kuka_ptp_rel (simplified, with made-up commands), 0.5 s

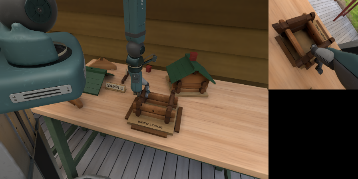R joints -30 56 120 4 145, 403 207 892, 26 55 -80, -34 -72 -60, 0, tips 58 89 72, 22 52 78, 6 33 82. Torso joints 834. Base. Camera 132 -428 1375, 30 76 -57, 93 -35 2

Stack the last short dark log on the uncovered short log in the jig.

PTP_REL {A1 -0.09, A2 1.22, A3 -0.76, A4 -0.41, A5 1.05}
